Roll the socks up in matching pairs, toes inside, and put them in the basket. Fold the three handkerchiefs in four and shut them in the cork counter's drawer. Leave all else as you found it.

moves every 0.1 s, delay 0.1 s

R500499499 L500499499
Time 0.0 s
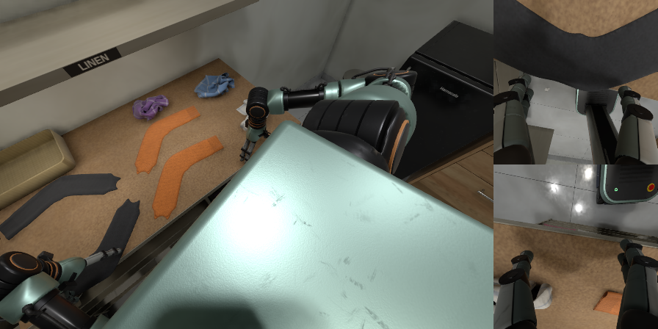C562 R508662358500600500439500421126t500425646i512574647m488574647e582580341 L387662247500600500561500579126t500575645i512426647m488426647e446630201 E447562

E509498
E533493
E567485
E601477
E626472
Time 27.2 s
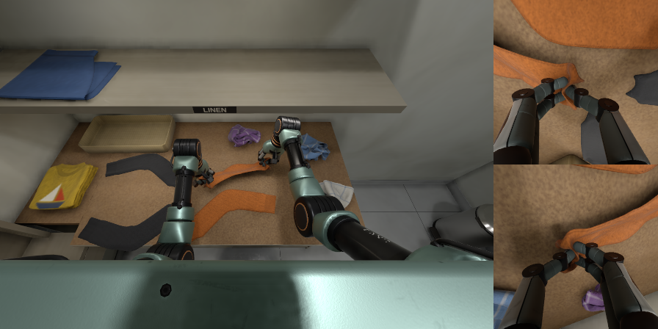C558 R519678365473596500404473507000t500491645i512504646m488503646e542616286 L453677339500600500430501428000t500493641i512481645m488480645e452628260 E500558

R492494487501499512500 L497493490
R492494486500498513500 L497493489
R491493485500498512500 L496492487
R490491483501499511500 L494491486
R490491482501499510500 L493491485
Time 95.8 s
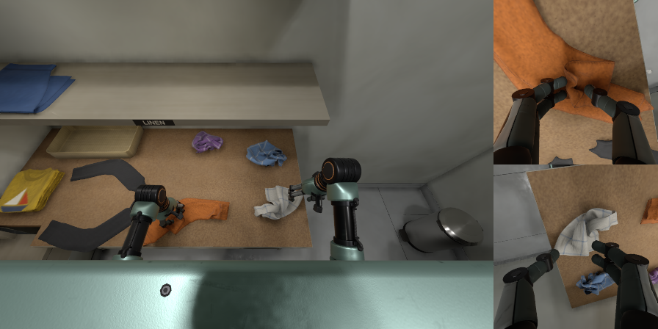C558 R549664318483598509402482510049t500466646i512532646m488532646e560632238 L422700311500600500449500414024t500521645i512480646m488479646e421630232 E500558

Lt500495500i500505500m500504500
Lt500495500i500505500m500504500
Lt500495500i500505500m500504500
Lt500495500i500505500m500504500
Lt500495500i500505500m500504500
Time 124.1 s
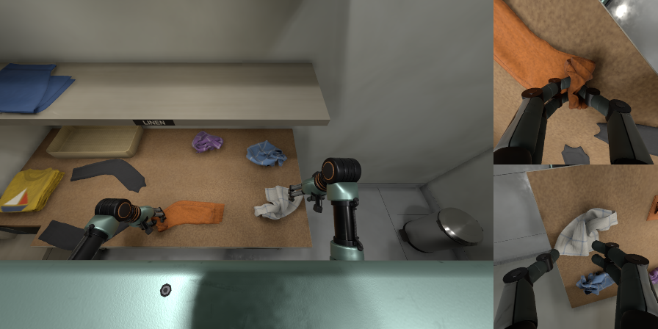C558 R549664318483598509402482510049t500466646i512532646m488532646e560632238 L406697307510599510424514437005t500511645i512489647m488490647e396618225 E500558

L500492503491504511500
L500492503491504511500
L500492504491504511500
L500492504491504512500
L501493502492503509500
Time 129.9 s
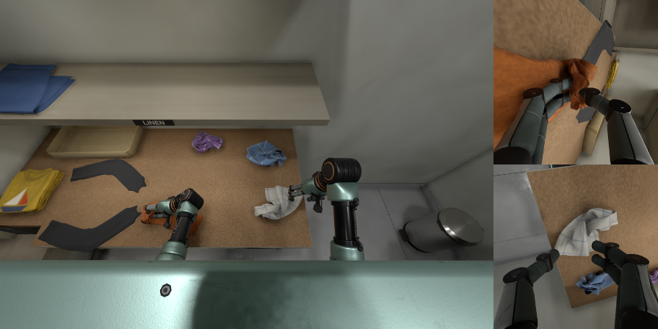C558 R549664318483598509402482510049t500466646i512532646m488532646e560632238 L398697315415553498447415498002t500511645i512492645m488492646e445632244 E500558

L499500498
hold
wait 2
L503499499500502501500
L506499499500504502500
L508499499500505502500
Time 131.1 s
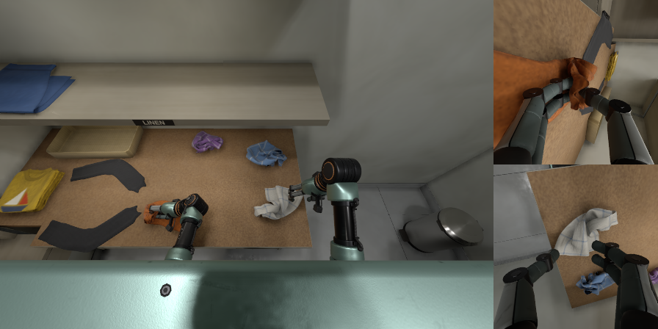C558 R549664318483598509402482510049t500466646i512532646m488532646e559632238 L402697314413550506451413504002t500511645i512492645m488492646e449632240 E500558

L508499499500505502500
L507499499500505502500
hold
L501499499
hold
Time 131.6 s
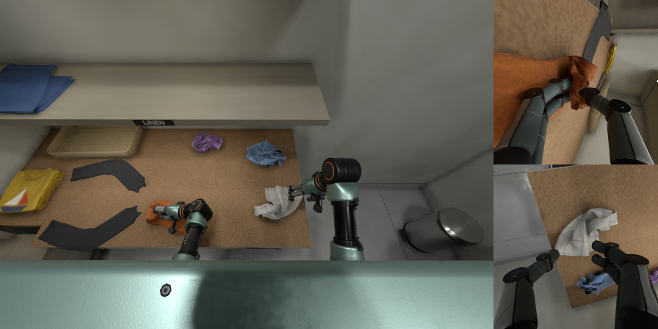C558 R549664318483598509402482510049t500466646i512532646m488532646e559632238 L405696315413547513454412507002t500511645i512492645m488492646e451631237 E500558

hold
L501499499500500499500
L502498499500500498500t500482490i500511495m500512494
L502497499499500497500t500497497i500499499m500499499
L502497499499500497500t500509500i500489501m500488501
L502497499500500497500t500511500i500487501m500487500
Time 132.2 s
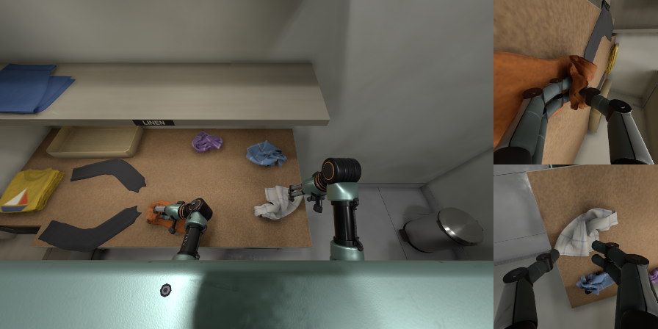C558 R549664318483598509402482510049t500466646i512532646m488532646e559632238 L406696315414550513451413507005t500513645i512490645m488490646e452631236 E500558

L502497498500500497500t500511501i500488501m500488500
L502497499t500505500i500494500m500494500
L502497499499500498500t500501500i500499500m500498500
L502497499500500497500t500499500m500501500
L502497499500500496500
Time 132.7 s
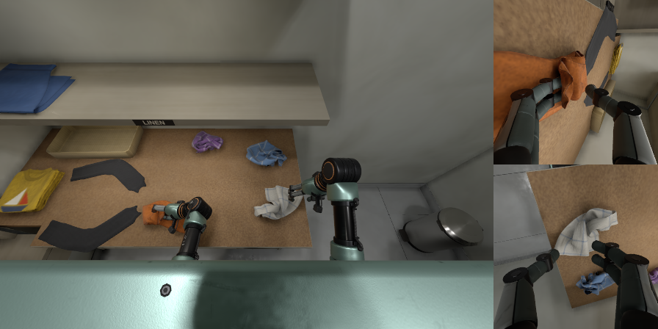C558 R549664318483598509402482510049t500466646i512532646m488532646e559632238 L407695314416553512447415508028t500523645i512478646m488478646e452631235 E500558

L504497499499500493500
L505497498498500490500
L506498498498500489500
L506498498499500489500
L507498499499500488500
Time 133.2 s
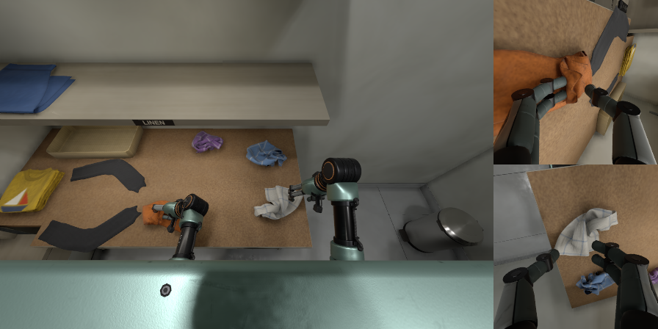C558 R549664318483598509402482510049t500466646i512532646m488532646e559632238 L410694314426566511434425510026t500522645i512479646m488479646e451631231 E500558

L506498499498500488500
L506498498498500488500
L505497498498500488500
L503494498498500486500
L500491499498500485500
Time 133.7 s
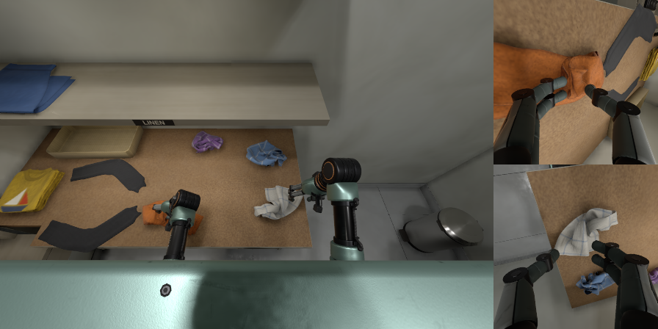C558 R549664318483598509402482510049t500466646i512532646m488532646e559632238 L414693313442581509420442512026t500522645i512479646m488479646e446631230 E500558

L498489499498500484500
L497489500498500483500
L498488500498500483500
L498490499497500483500
L495493500497500484500
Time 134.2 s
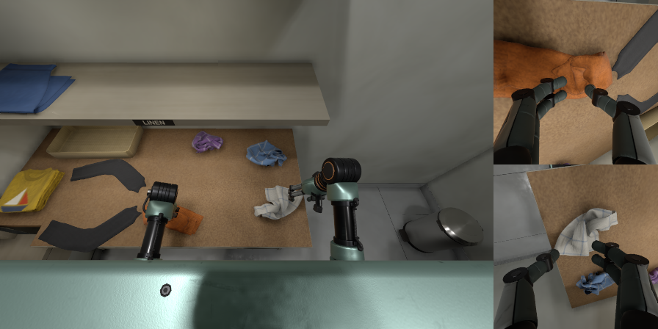C558 R549664318483598509402482510049t500466646i512532646m488532646e560632238 L414689313465594506407465514026t500522645i512479646m488479646e432631230 E500558

L491497500498500485500
L490500500498500485500
L489500500498500485500
L489500501498500485500
L490500501498500486500
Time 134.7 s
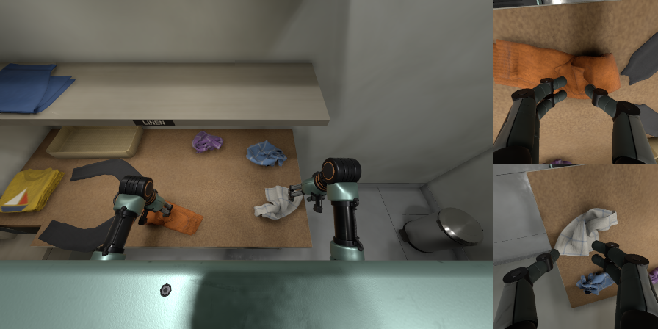C558 R549664318483598509402482510049t500466646i512532646m488532646e560632238 L410688314492600501401492515026t500522645i512479646m488479646e409626233 E500558

L490500501498500486500
L490500501498500485500
L490500500498500485500
L490499500498500486500
L494499500499500492500
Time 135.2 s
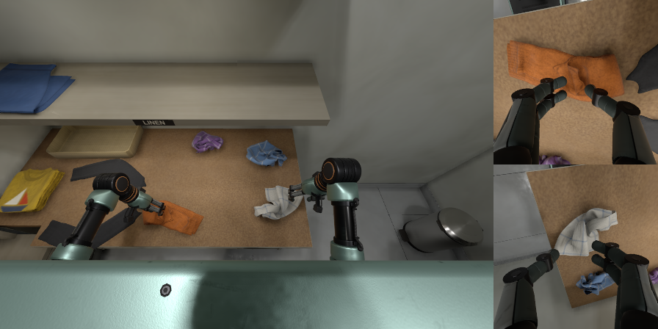C558 R549664318483598509402482510049t500466646i512532646m488532646e560632237 L405688314518598497403519515026t500522645i512479646m488479646e394618237 E500558

L499499500500500497500
hold
hold
hold
hold
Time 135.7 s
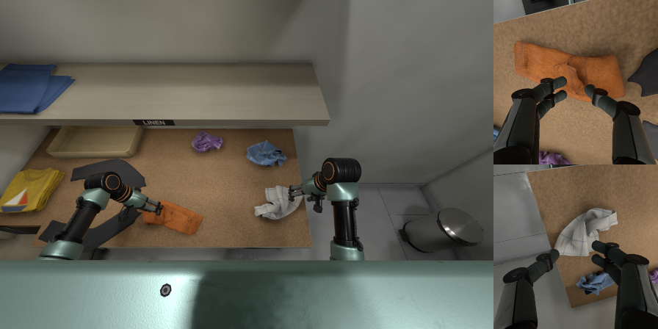C558 R549664318483598509402482510049t500466646i512532646m488532646e560632238 L404688315526597496405526514026t500522645i512479646m488479646e391616239 E500558

hold
L501499499
hold
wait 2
L513500495500497498500
L526502491500495495500
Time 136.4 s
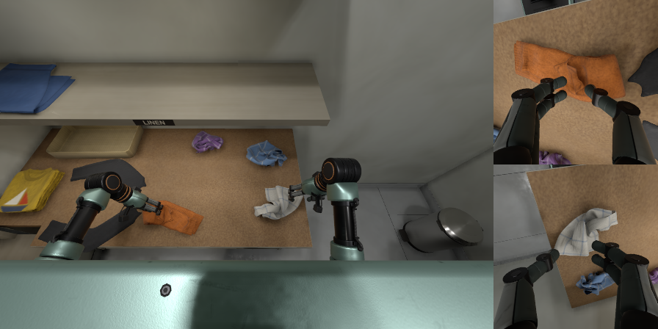C558 R549664318483598509402482510049t500466646i512532646m488532646e560632238 L404688315526597496405526514026t500522645i512479646m488479646e391616239 E500558

L532503489500494494500
L532503490500494494500
L531503490500493493500
L531503490500493493500
L530503489500494494500
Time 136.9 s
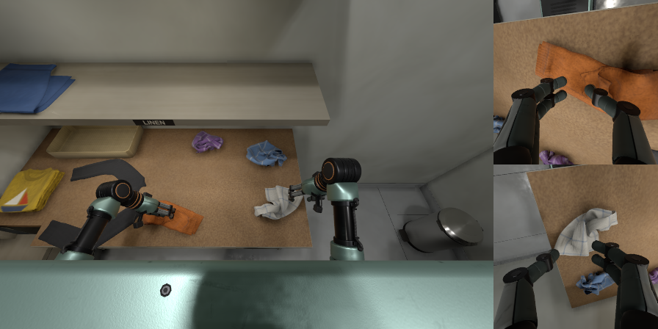C558 R549664318483598509402482510049t500466646i512532646m488532646e560632238 L419690310536593499407536504026t500522645i512479646m488479646e396619233 E500558

L531503489500494494500
L532503489500494493500
L529503490500495494500
L521504493500496496500
L511506497
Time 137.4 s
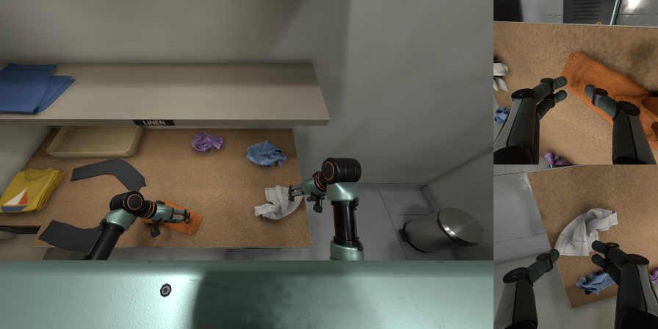C558 R549664318483598509402482510049t500466646i512532646m488532646e560632238 L436692305546589504412546494026t500522645i512479646m488479646e405623225 E500558

L507507499
L506506500
L506506500
L506507499
L506507499
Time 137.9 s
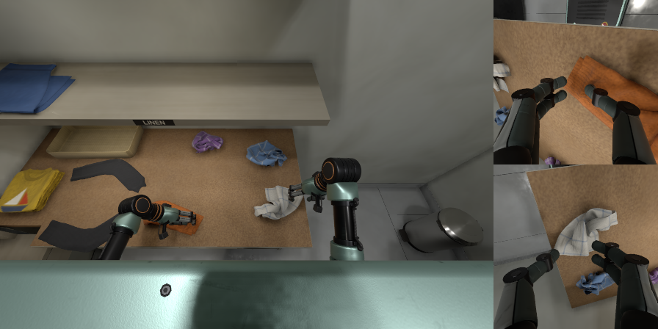C558 R549664318483598509402482510049t500466646i512532646m488532646e560632238 L439696305547588504412547493026t500522645i512479646m488479646e410625225 E500558

L506506499
L504505499
L502503499
L500502499
L500502499
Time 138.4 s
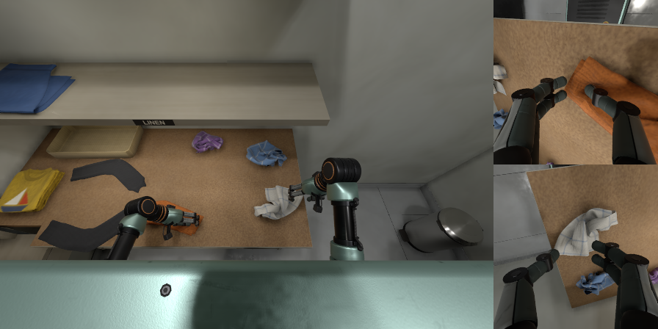C558 R549664318483598509402482510049t500466646i512532646m488532646e560632238 L441699305547588504412547493026t500522645i512479646m488479646e413626226 E500558

L500501499
hold
hold
L506500503
L511500507
L514500509t500502501
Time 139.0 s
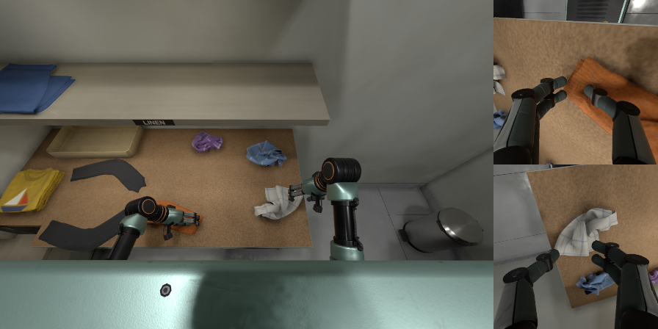C558 R549664318483598509402482510049t500466646i512532646m488532646e560632238 L442700305547588504412547493025t500521645i512479646m488479646e414627226 E500558

L514500508
L514500508
L514500509
L514500509
L514500509
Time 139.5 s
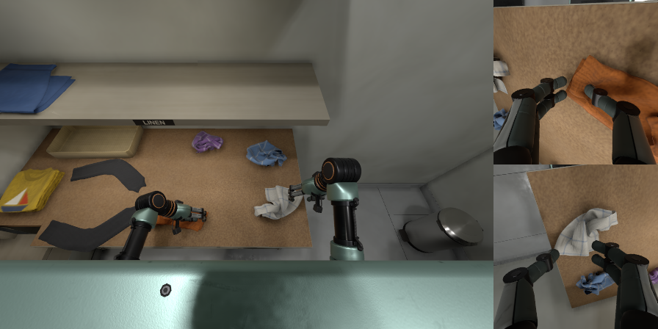C558 R549664318483598509402482510049t500466646i512532646m488532646e560632238 L449699310547588504412547493026t500522645i512479646m488479646e422630231 E500558

L514500509
L514500508
L514500508
L514500508
L514500507
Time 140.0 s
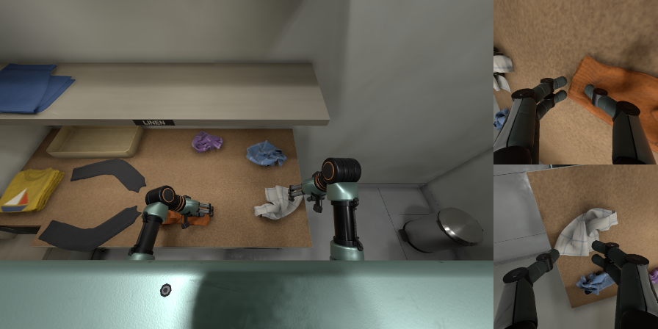C558 R549664318483598509402482510049t500466646i512532646m488532646e560632238 L455699315547588504412547493026t500522646i512479646m488479646e428631235 E500558

L515500506
L515500505
L516500505
L516500505
L516500505
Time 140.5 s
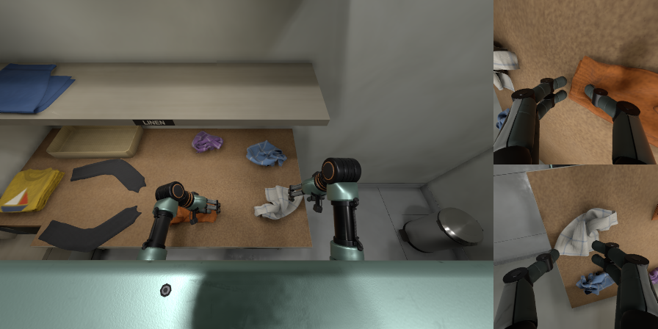C558 R549664318483598509402482510049t500466646i512532646m488532646e560632238 L463699318547588504412547493026t500522646i512479646m488479646e435632238 E500558

L516501505
L515500505
L515500505
L516501505
L516500505
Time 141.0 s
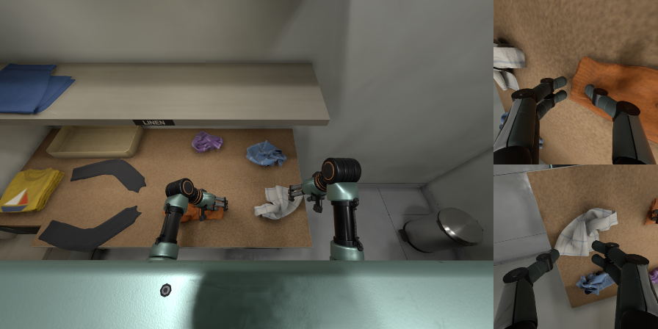C558 R549664318483598509402482510049t500466646i512532646m488532646e560632238 L471699322547588504412547493026t500522646i512479646m488479646e444632242 E500558

L514499505
L508494503
L501488501
L496484499
L495483499t500499499
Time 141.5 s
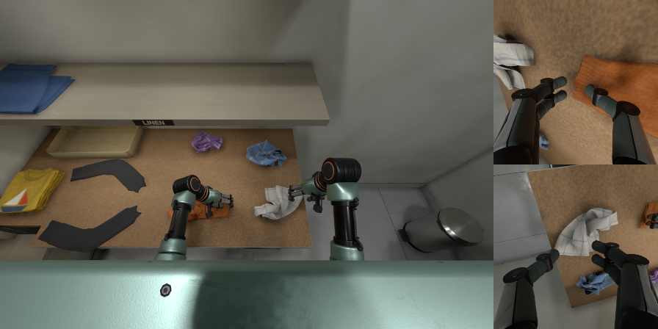C558 R549664318483598509402482510049t500466646i512532646m488532646e559632237 L475696323547588504412547493027t500523646i512479646m488479646e446632242 E500558

L495483499
L494485499
L484490497499499504500
L473495494499497507500
L467497493499496509500
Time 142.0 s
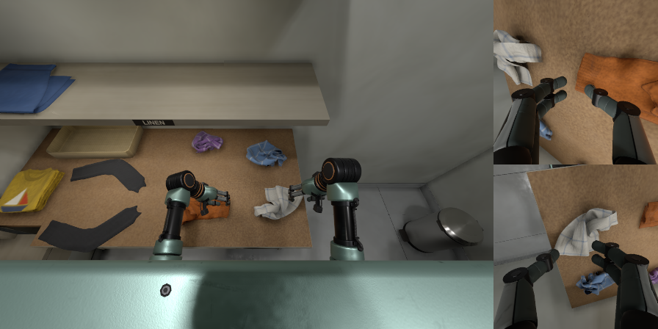C558 R549664318483598509402482510049t500466646i512532646m488532646e559632237 L471690323545589504411545492026t500522645i512479646m488479646e444632241 E500558

L466498493498496509500
L466498494498496509500
L466498494498496509500
L467498493499496509500
L467498493499496509500
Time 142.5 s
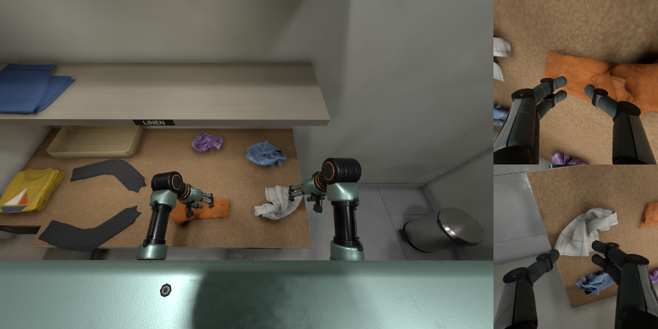C558 R549664318483598509402482510049t500466646i512532646m488532646e560632238 L453689320530595504406530484026t500522645i512479646m488479646e435632238 E500558

L467498493498496509500
L467498494498496509500
L466498494498496510500
L470498494499497509500
L481499496
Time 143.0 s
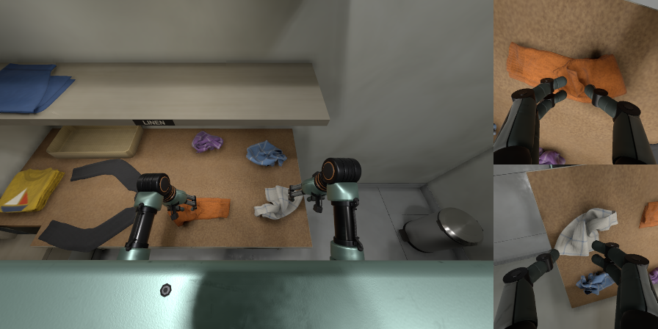C558 R549664318483598509402482510049t500466646i512532646m488532646e560632238 L434688317512599503404512476026t500522645i512479646m488479646e423630235 E500558

L493499498500499502500
hold
hold
hold
hold
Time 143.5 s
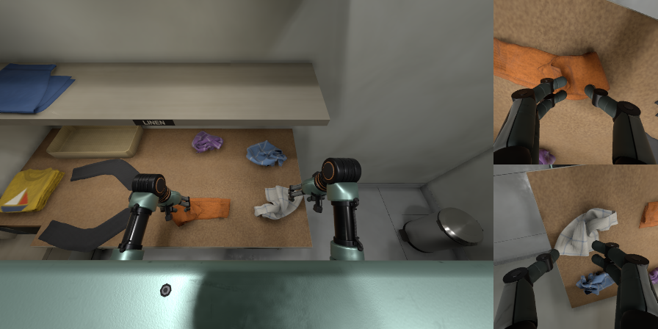C558 R549664318483598509402482510049t500466646i512532646m488532646e560632238 L430688316508600502404509475026t500522645i512479646m488479646e422630235 E500558

L505504502499496501500t500502500i500499500m500498500
L511508504499492503500
L515510505499490504500
L515510505499490504500i500499500
L514510506499490504500
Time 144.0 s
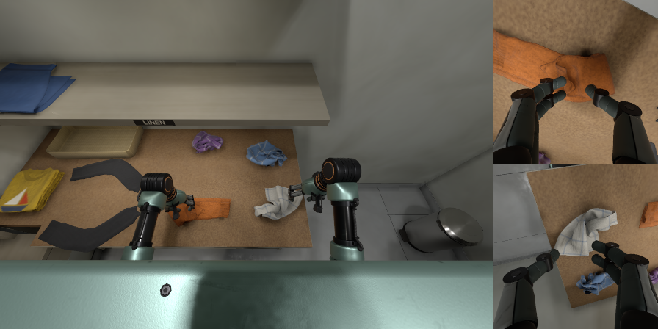C558 R549664318483598509402482510049t500466646i512532646m488532646e560632238 L434691318505600502406505466029t500524645i512478646m488477646e429631237 E500558

L512510505499490504500
L508509503499493502500
L503507501
L500506499
L499506498
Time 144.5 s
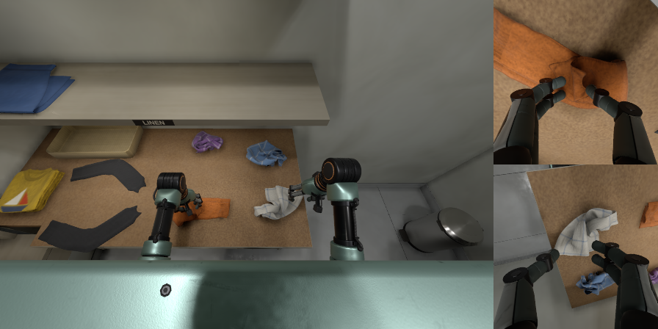C558 R549664318483598509402482510049t500466646i512532646m488532646e559632237 L438696320500600500411500454029t500524645i512477646m488477646e438632241 E500558

L499506499
L500505499
L500504499
L500503499
L500503499
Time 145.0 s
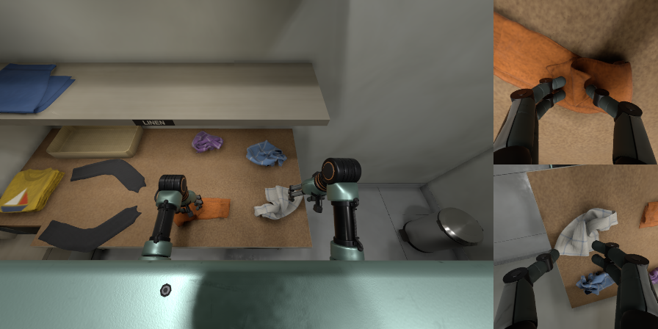C558 R549664318483598509402482510049t500466646i512532646m488532646e559632237 L438700320500600500411500454030t500524645i512477646m488477646e438632241 E500558

L500502499
L500501499
hold
Lt500500501
hold
Lt500497500i500504500m500503500
Lt500495500i500505500m500504500
Lt500495500
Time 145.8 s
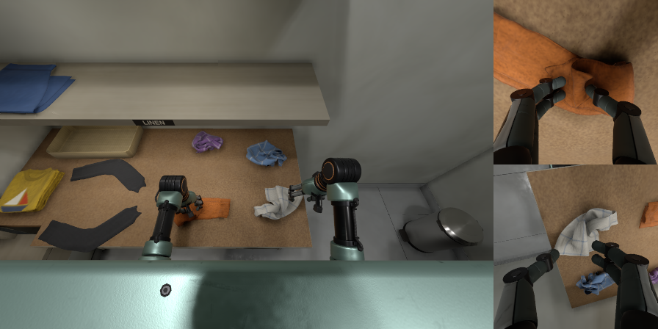C558 R549664318483598509402482510049t500466646i512532646m488532646e559632238 L438701320500600500411500454027t500523646i512479646m488478646e438632241 E500558

Lt500495500i500505500m500504500
Lt500495500i500505500m500504500
Lt500495500i500505500m500504500
Lt500495500i500505500m500504500
Lt500494500i500505500m500504500
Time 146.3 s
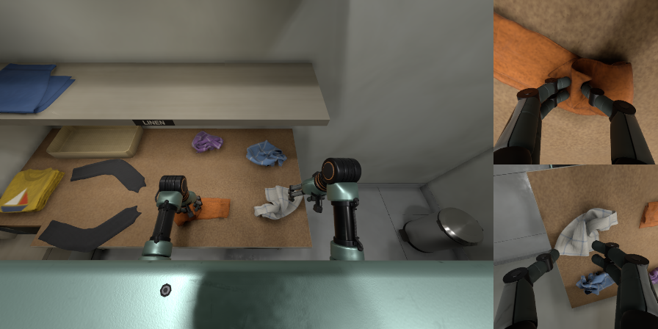C558 R549664318483598509402482510049t500466646i512532646m488532646e559632238 L438701320500600500411500454016t500517646i512485647m488483646e438632241 E500558

Lt500494500i500505500m500504500
Lt500494500i500505500m500504501
Lt500494499i500505500m500504500
Lt500493499i500506500m500505500
Lt500493499i500506499m500506499
